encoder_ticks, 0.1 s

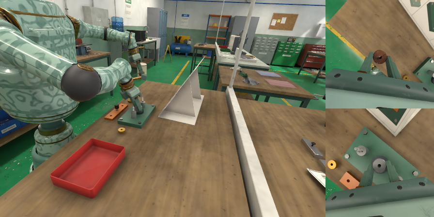R joints 76 22 -93 108 -155 87 31, 448 -6 55, 32 20 -93, 56 -83 1, 34. L joints 74 73 -74 126 93 -98 -81, 438 337 144, 33 8 -94, 25 -97 0, 35. Torso joints 355. Base. Camera 523 -742 425, 6 89 -46, 100 -4 6
2913,2302,987,3278,279,3038,2401,34,2886,2875,1208,3487,3109,928,1123,35,355,0,0,2048

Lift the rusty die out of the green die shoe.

2905,2302,984,3274,274,3031,2402,0,2887,2876,1208,3488,3110,927,1124,25,355,0,0,2048
